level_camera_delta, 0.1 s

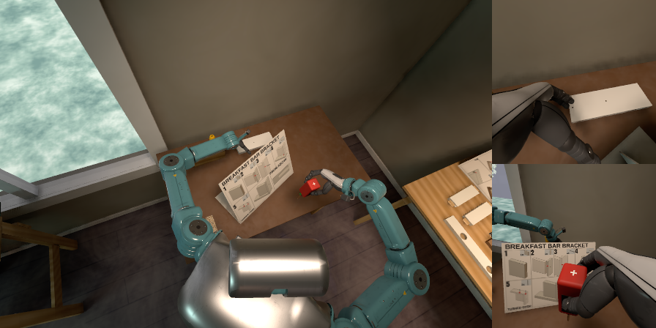R 314 815 322, -55 83 -14, -24 0 97, 35, tips 8 22 123, 20 71 125, 5 74 126. L 62 1050 635, 59 80 -3, 52 -41 -75, 96, tips 15 11 124, 21 -104 124, 4 -104 125. Base. Camera 1910, 7 89 45, 100 -7 0

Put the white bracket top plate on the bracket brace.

R500499500500500500485t509543481i500471490m500482494 L503511521513508509500t500500500m500500500 B500500500
